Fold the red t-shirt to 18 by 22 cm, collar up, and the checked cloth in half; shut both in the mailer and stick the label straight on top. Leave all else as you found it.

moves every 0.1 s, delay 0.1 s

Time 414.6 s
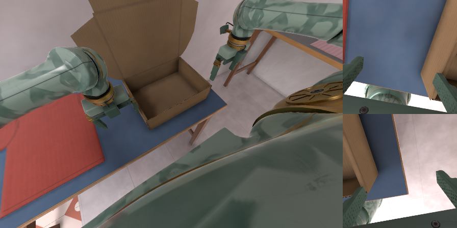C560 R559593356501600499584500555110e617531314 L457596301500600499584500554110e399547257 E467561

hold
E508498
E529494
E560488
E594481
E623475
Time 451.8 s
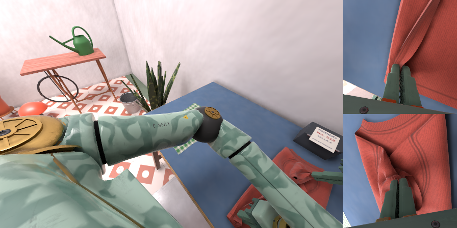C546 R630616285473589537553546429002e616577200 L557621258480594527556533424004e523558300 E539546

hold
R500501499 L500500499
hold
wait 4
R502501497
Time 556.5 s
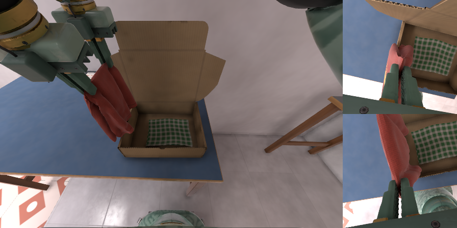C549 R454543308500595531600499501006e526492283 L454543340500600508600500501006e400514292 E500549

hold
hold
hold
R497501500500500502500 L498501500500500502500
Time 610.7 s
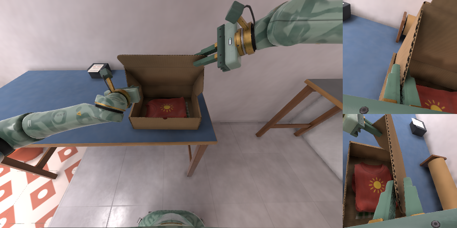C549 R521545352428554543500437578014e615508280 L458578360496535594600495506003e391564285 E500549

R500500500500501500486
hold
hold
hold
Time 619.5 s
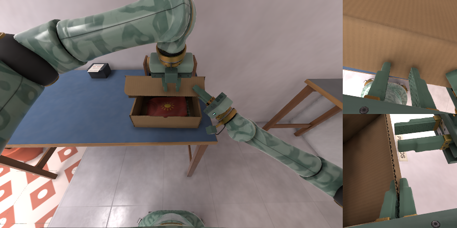C549 R521565341428469562499411455002e617586261 L502564338500596530600500499030e432526307 E500549

L500503503
L500502503
L500502502
hold
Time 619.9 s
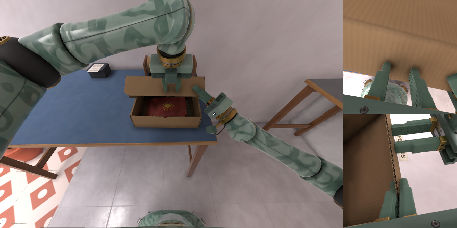C549 R522565341429469563499411455002e617586261 L502565339500596529600500499030e432527308 E500549

L499501501
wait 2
R500497497501499501511
R500498496501499501524
R500498496
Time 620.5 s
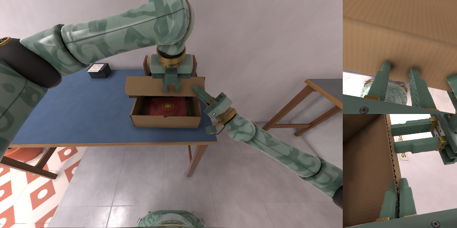C549 R522566342429469563499411455004e617586261 L502565339501596529600500499030e432527308 E500549

R501500497
R503501496
R506502494500500500504
R510504491
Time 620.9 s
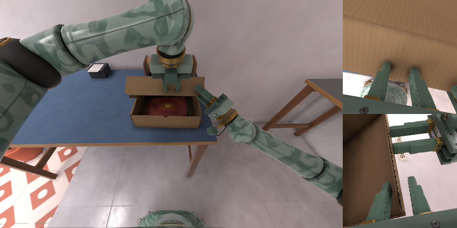C549 R522566340428468562500411455026e618585261 L502565340500596530600500499030e432527308 E500549

R513505488
R514506487
R513506487500500500504
R511505489
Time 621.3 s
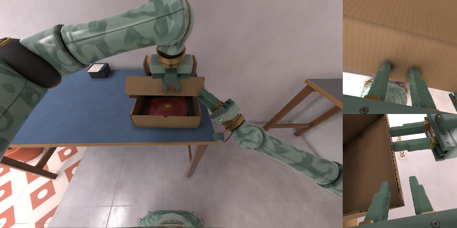C549 R528568336429468562500411455030e623581256 L502565340500596530600500499030e432527308 E500549

R508503492
R504502496
R501501499
hold
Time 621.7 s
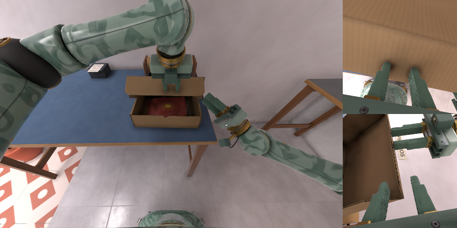C549 R531569332429468563500411455034e627578253 L502565340500596530600500499030e432527308 E500549

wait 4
R500500501
hold
R500500500
hold
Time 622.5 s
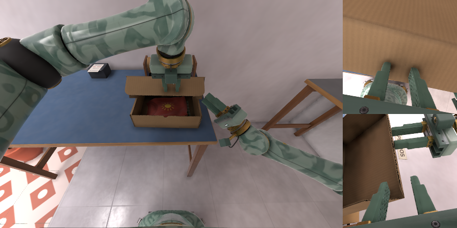C549 R531570333429468563500411455034e627578253 L502565340500596529600500499030e432527308 E500549

hold
R502500501498501501500
R505500502495502502497
R508499503492504504500
R511498504491505505500
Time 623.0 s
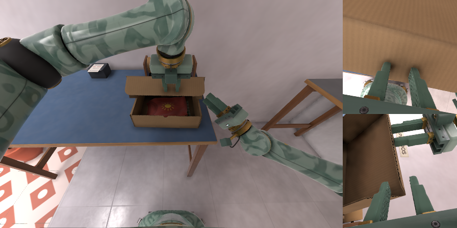C549 R533570333431470565501409459031e627578252 L502565340500596529600500499030e432527308 E500549

R512498505489506506500
R513498506488507507500
R513498505487507507500
R513499506487507507497
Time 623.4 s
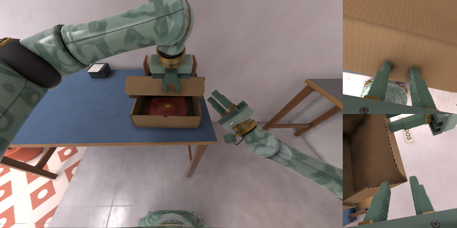C549 R538569335439475576507404474031e627579248 L502565340500596530600500499030e432527308 E500549

R512499506487507507500
R512499506487507508500
R512500506487507507500
R511500507487507507500
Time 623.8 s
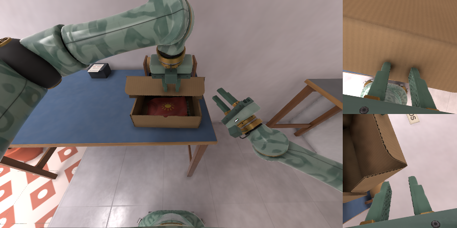C549 R543569338449485585515402491028e630575248 L502565340500596530600500499030e432527308 E500549

R510500507487507507500
R509500507487507507496
R509499506487507507500
R508500506487507507500
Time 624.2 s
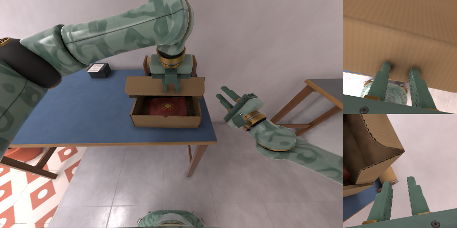C549 R548569341459497591525403507024e631572251 L502565340500596530600500499030e432527308 E500549

R507500506487507507500
R506500506487507507500
R506500506487507507500
R505500506487507507496
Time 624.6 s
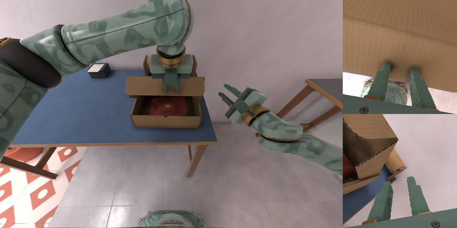C549 R551569343468510594536409522024e630570254 L502565340500596530600500499030e432527308 E500549

R504500506487507507500
R502500506487507507496
R502500506486507507500
R501500506487507507500
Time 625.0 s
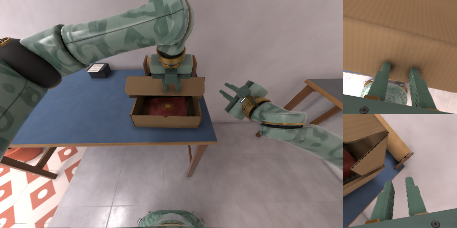C549 R552569346476525594547419534019e628571260 L502565340500596530600500499030e432527308 E500549

R500500506487507507500
R500500507487507507500
R500500507487506507500
R500500506488506506497
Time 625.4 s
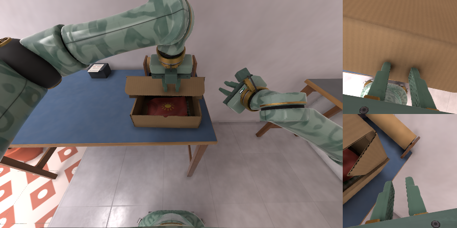C549 R552569349482540590559431543019e624571268 L502565340500596530600500499030e432527308 E500549

R500500504492504504500
hold
hold
R499499499
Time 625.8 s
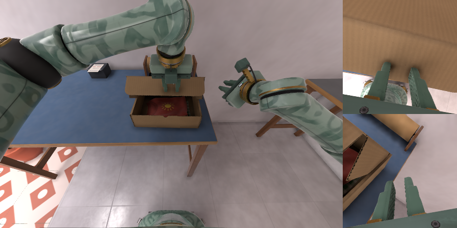C549 R553569350484548586564439546016e621571272 L502565340500596530600500499030e432527308 E500549

hold
hold
R500500500
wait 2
R500500503495503503500
R499500506490506506497
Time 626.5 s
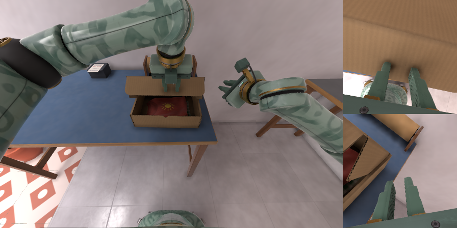C549 R552569350484548586564439546016e621571273 L502565340500596530600500499030e432527308 E500549

R498499507487507507500
R498499507487506507500
R498499507487506507500
R498500508487507507500
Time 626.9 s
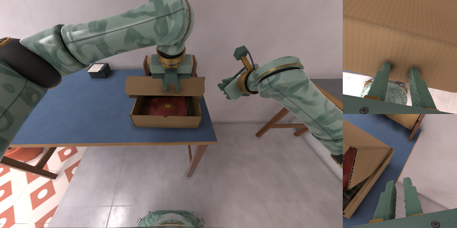C549 R552569353486561578574455549013e617569279 L502565340500596530600500499030e432527308 E500549

R497499508487507507500
R497499508487507507497
R496499508487507507500
R496499508487507507500
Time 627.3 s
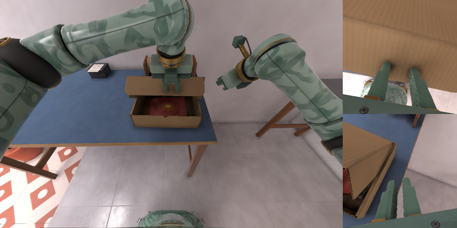C549 R551569357487574566583472548010e612564286 L502565340500596530600500499030e432527308 E500549

R495499508487506507500
R495498508487506507500
R494498509487507507500
R494498509488507507503
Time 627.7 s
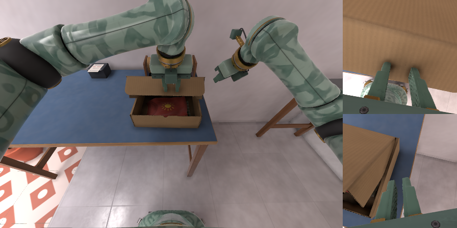C549 R549568360485583554589487544010e607559292 L502565340500596530600500499030e432527308 E500549

R493499509488507507500
R493498509487507507495
R492497510487506507500
R492498510488506507500
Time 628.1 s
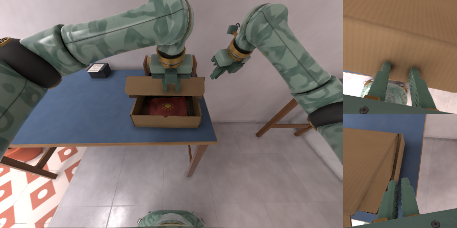C549 R546568364481590538594505534005e602554297 L502565340500596530600500499030e432527308 E500549

R491498510488507507500
R490498510487507507500
R489497511487507507500
R489497511488507507495
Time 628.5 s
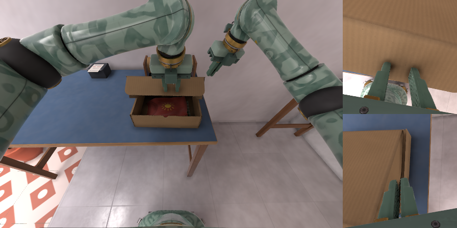C549 R542567368475594523595520523005e594548302 L502565340500596530600500499030e432527308 E500549

R488497511488507507500
R488497511488506507500
R488497511489506507500
R489497510490506506500
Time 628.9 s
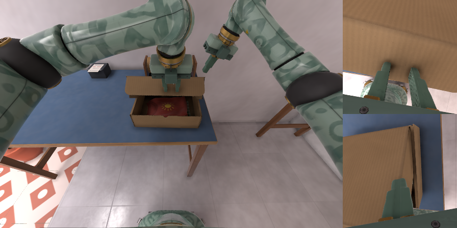C549 R537566373467594508594533509000e584542306 L502565340500596529600500499030e432527308 E500549

R491497508492505505500
R493498505494503503500
R496499503
hold
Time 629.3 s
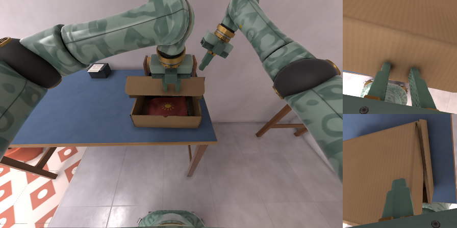C549 R534565376461592500592539499000e574536309 L502565340500596530600500499030e432527308 E500549

hold
hold
hold
L500500499 B501500500
L500500497 B503500500
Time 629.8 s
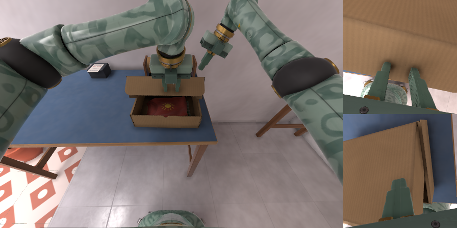C549 R534565376461592500592539499000e572535309 L502565340500596529600500499030e432527308 E500549

L499501495 B504500500
L499501494 B506499499
L498500492e498502500 B508499499
L499500491 B510499500
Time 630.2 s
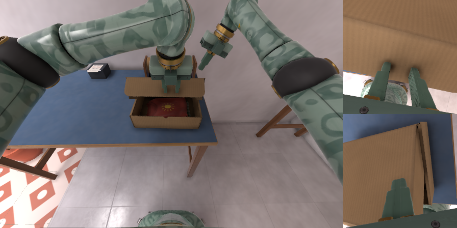C549 R534565376461592500592539499000e573536309 L502565338500596530600500499030e431527308 E500549

L499501490 B511499500
L498501488 B513499499
L498501487 B514499499
L498501486 B515499499
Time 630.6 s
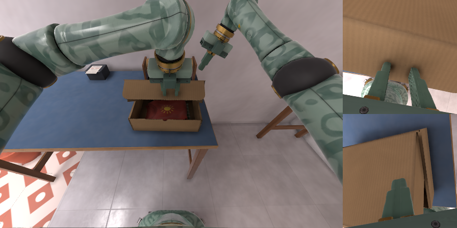C549 R534565376461592500592539499000e572536309 L501565333500595530600500499030e430526308 E500549

L498500485 B515498499
L497500484 B516498499
L498501483 B517499499
L498501483 B517499499
